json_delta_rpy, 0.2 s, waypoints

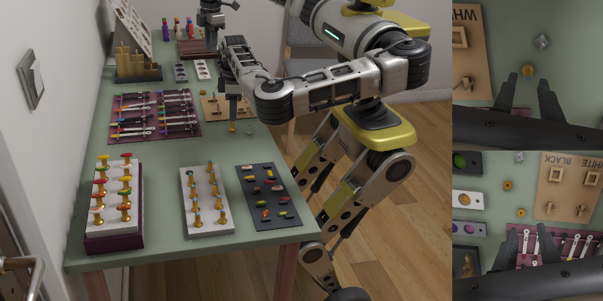R 360 -350 182, 1 0 -100, -26 97 0, 27. L 352 -88 64, 0 0 -100, 26 97 0, 30. Base. Camera 627 886 636, -21 -79 -57, -97 25 1

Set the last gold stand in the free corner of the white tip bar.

{"right": {"position": {"x": -0.2, "y": -0.1, "z": 0.1}}, "left": {"position": {"x": 1.1, "y": 0.9, "z": -18.0}}, "base": {"forward": -0.1, "left": 0.1, "turn_left": 0.0}}
